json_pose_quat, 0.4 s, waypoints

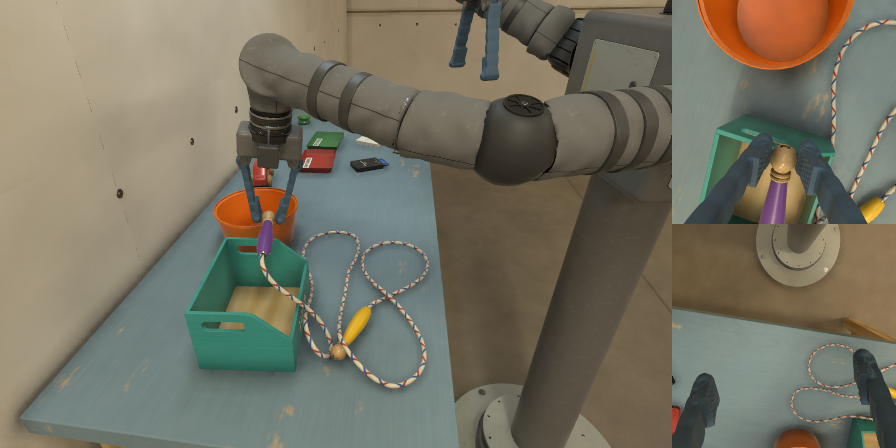R 327 -94 361, 0 0 -100, -16 99 0, 124. L 719 113 161, 13 -11 -98, -99 -5 -13, 23. Camera 599 751 513, 0 -86 -51, -100 1 -2
{"right": {"position": [0.327, -0.094, 0.361], "rotation": [0.000, 0.081, -0.997, -0.001], "gripper": 0.124}, "left": {"position": [0.719, 0.113, 0.161], "rotation": [0.007, -0.718, 0.691, -0.086], "gripper": 0.023}}

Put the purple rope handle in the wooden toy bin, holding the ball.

{"left": {"position": [0.746, 0.161, 0.157], "rotation": [0.043, -0.735, 0.672, -0.078], "gripper": 0.000}}
